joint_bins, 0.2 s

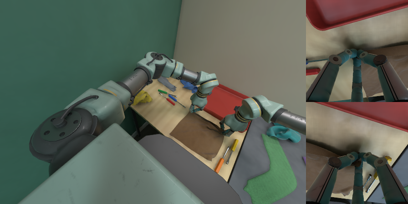R joints 88 22 -110 86 -114 82 -31, 537 -109 28, 0 0 -100, -32 -95 0, 1, tips 0 -6 148, 6 7 148, -6 8 146. L joints 85 19 -105 78 -116 87 -44, 560 93 30, 0 0 -100, 20 -98 0, 0, tips 0 7 148, 7 -3 148, -9 -4 149. Torso joints 362. Base. Camera 87 49 592, 49 41 -77, 64 -77 0

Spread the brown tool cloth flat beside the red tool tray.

128 128 128 127 128 128 128 0 128 128 128 128 128 128 128 128 128 128 128 128 127 128 128 127 7 128 128 128 128 128 128 128 128 128 128 128 128 128
